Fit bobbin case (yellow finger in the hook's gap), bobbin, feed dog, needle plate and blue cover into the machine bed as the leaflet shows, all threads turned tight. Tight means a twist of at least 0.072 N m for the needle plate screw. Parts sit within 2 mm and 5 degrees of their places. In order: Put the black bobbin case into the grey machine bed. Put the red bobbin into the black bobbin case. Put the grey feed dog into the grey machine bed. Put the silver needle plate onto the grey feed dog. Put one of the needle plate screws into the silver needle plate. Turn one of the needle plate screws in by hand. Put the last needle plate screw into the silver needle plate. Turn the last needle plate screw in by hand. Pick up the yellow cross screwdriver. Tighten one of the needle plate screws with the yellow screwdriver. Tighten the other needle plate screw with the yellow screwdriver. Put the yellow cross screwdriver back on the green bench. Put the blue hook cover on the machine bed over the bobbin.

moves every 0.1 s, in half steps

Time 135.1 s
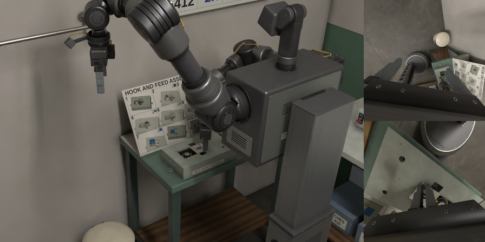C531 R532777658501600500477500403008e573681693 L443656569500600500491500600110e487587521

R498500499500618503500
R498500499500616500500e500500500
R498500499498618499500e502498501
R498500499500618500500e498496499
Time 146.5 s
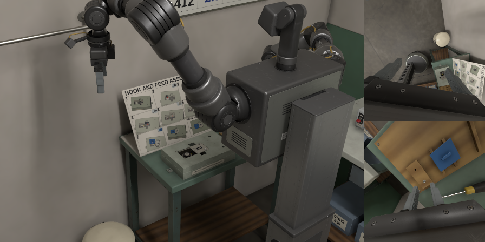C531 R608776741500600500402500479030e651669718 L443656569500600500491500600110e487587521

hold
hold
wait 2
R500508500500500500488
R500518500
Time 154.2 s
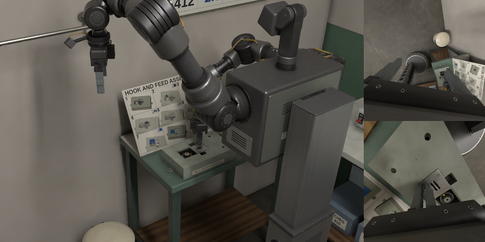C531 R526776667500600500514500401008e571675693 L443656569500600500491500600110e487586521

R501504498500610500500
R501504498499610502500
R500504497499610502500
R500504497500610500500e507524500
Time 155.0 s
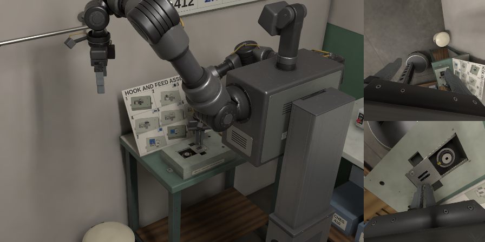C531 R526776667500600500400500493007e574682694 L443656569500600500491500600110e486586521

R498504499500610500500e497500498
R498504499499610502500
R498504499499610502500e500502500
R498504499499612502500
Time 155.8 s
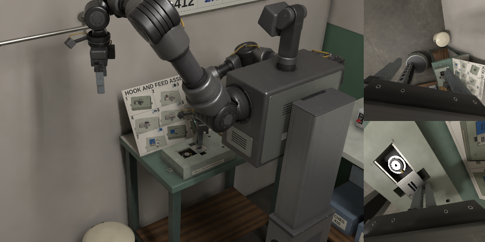C531 R526776667500600501490499599007e574683694 L443656569500600500491500600110e487587521

R497504500499610502500e503512500
R497504500499610502500
R497504500500604500500e503506500
R499504502500566500500
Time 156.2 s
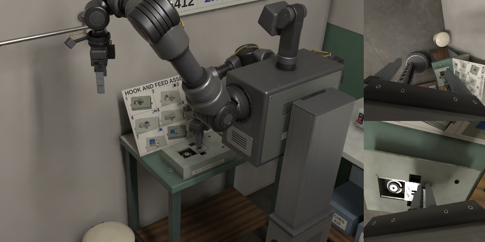C531 R526776667500600500553500585007e575685694 L443656569500600500491500600110e487586521

R499504502500528500500
hold
R499504502499502502500
hold
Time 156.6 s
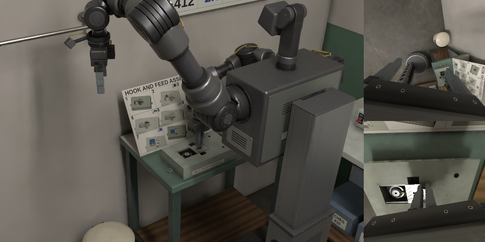C531 R526776667501600500569499572007e575685694 L443656569500600500491500600110e486586521

hold
R499504502500500500506
hold
hold
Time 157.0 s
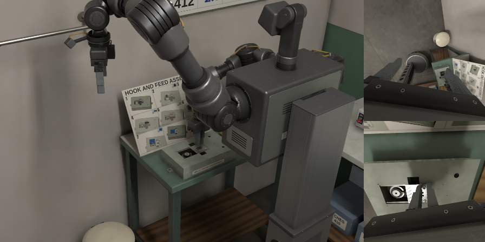C531 R526776667500600500570500572013e575685694 L443656569500600500491500600110e486586521

hold
R500500500500476500500
R500498500500432500500e493476500
R500498500502396501500
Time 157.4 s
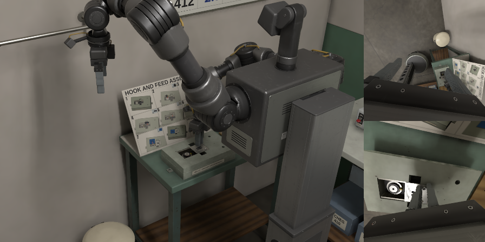C531 R526777667500600500545500589013e574684694 L443656569500600500491500600110e487586521

R500498500500382500500
R500498497500382500500e491468496
R500498500500382500500
R502500501500382500500
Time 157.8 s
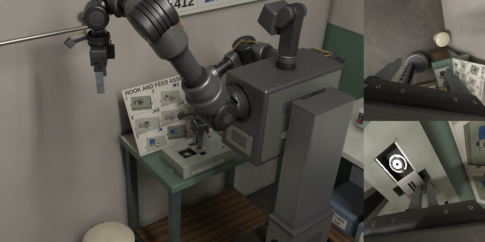C531 R526776667500600500464500593013e572677693 L443656569500600500491500600110e486586521

R500500500500384500500e484468491
R500498500500382500500
R500498500500384500500
R500500500500384500500e483466486
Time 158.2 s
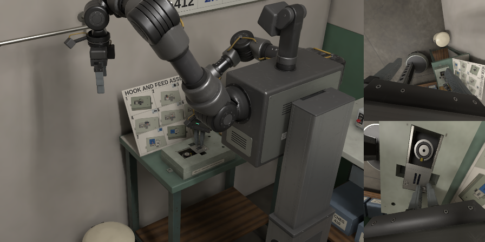C531 R526776667500600500407500537013e569671691 L443656569500600500491500600110e487587521

R500500500500382500500e488478489
R500498500500382500500
R503500500500382500500e500498500
R501500498500382500500e502502501 Le502502501
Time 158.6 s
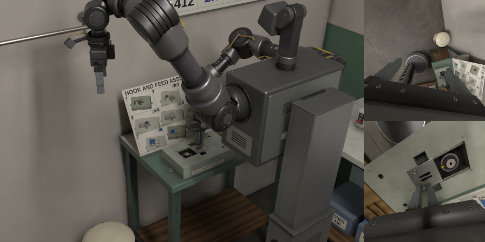C531 R526776667500600500410500456013e567667689 L443656569500600500491500600110e486586521

R502500501500382500500e502502501
R499498502500382500500e503502502 Le498500499
R500500500500384500500e502504501
R501500498500384500500e498498499
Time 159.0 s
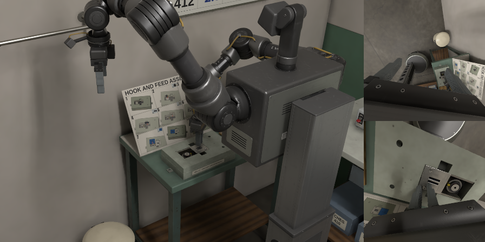C531 R526776667500600500472500404013e568668690 L443656569500600500491500600110e486587521

R501500498500382500500e500500500 Le499500502
R500500500500382500500e500498500 Le502500501
R500500500500384500500e502500501 Le503500500
R502498501500382500500e502500501
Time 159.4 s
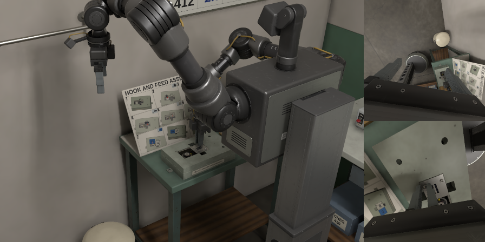C531 R526776667500600500552500415013e567667689 L443656569500600500491500600110e487587521

R500498500500382500500e499500502
R500500500500382500500e499502502
R500500500500382500500e498498499
R500500500500382500500e498498499
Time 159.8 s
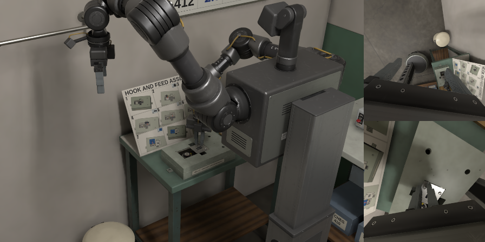C531 R526776667500600500598500481013e567667690 L443656569500600500491500600110e487587521

R500500500500382500500
R501500498500408500500
R500498500500450500500
hold
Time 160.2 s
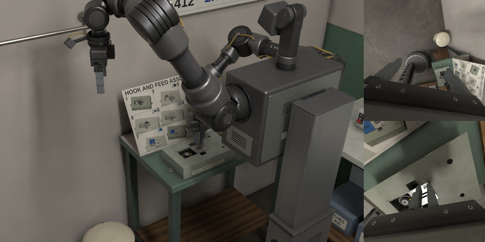C531 R526776667500600500595500532013e566665688 L443656569500600500491500600110e486586521

hold
R502500501
R502500501500500500497
R500500500500500500497
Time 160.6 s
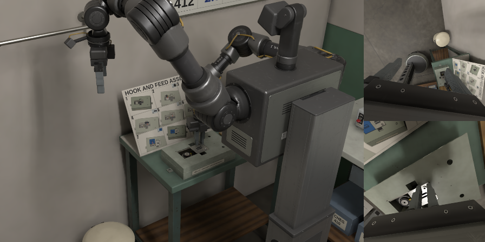C531 R526776667500600500594500533013e566665688 L443656569500600500491500600110e486586521

hold
R500500500500500500497
hold
hold
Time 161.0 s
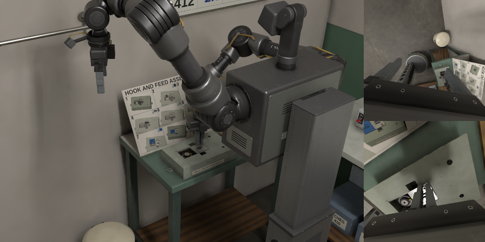C531 R526776667500600500594500533008e566665688 L443656569500600500491500600110e486586521

R498500499500508500500
R498500499500546500497
R498500499500590500506
R498500499499614502500
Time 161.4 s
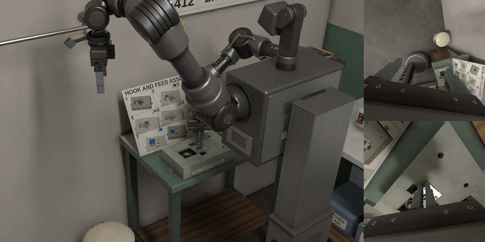C531 R526776667501600500600499493007e567667689 L443656569500600500491500600110e486586521

R498500499499618502500
R498500499499618502500
R498500499500618500500
R498500499500620500500
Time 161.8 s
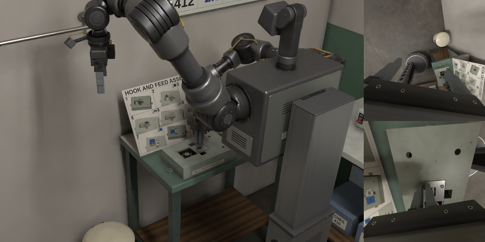C531 R526776667501600500570500429008e570674692 L443656569500600500491500600110e486586521

R498500499502618501500
R498500499500620503500
R498500499499620502500
R498500499499620502500
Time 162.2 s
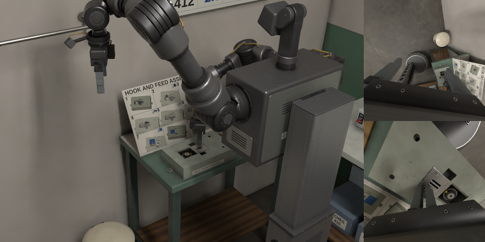C531 R526776667500600500484500401008e573680694 L443656569500600500491500600110e486586521

R500500500500618500500e506516502
R500500500500616500500e500502500
R500500500500618500500e494490498
R500500500500618500500
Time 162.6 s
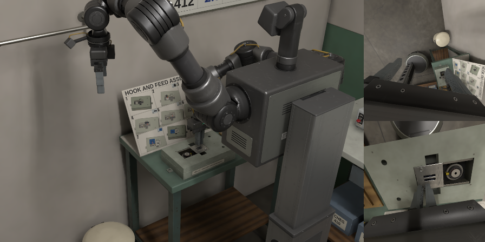C531 R526776667500600500422500437008e574682694 L443656569500600500491500600110e487587521

R500500500500618500500e500500500
R500500500500618500500
R500500500500618500500e498498499
R500500500500618500500e500498500
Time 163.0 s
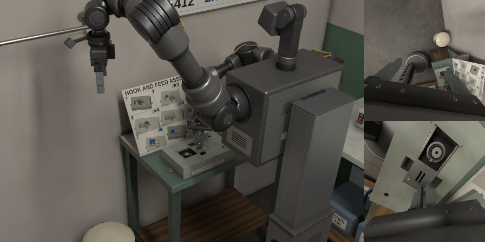C531 R526776667500600500403500525008e574683694 L443656569500600500491500600110e487587521

R500500500500618500500e496490499
R500500500500620500500
R500500500500620500500e500500500
R500500500500618500500e498500499
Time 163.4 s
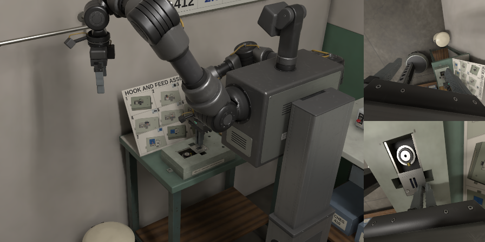C531 R526776667500600500454500589008e574683694 L443656569500600500491500600110e487587521

R500500500500618500500e498496499
R500500500500618500500e500498500
R500500500500616500500e500498500
R500500500500616500500
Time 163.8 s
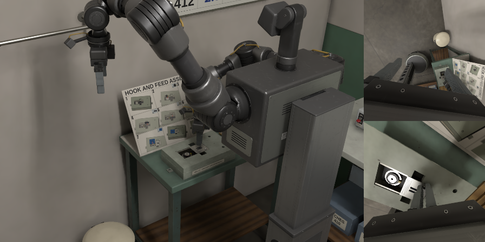C531 R526776667501600500534500594008e574682694 L443656569500600500491500600110e487587521

R500500500499610502500
R500500500499574502500
hold
R500500500500506500500
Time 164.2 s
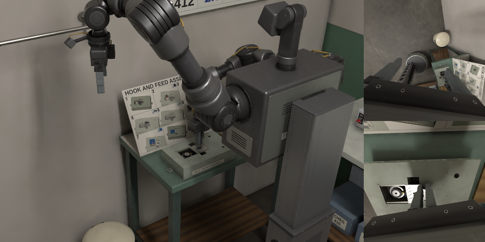C531 R526776667500600500570500572008e575686694 L443656569500600500491500600110e487587521

hold
hold
R500500500500500500510
R500500500500500500506
hold
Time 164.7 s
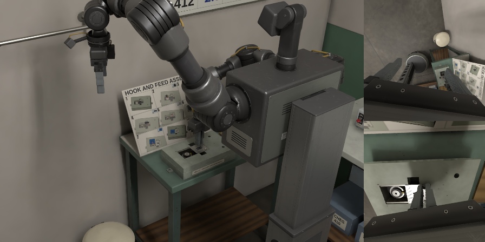C531 R526776667500600500570500572008e575686694 L443656569500600500491500600110e487587521

hold
R500500500500474500500
R500500500502430501500e491478499
R500500500502396501500
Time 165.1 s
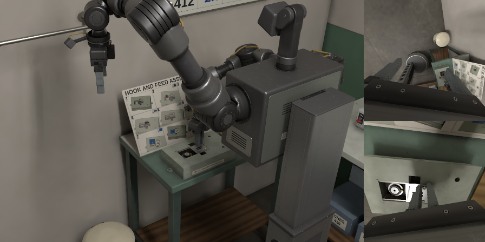C531 R526776667500600500553500585014e574684694 L443656569500600500491500600110e487587521

R500498500500386500500
R501500498498384499500e486466495
R500500500500382500500
R500500500500382500500
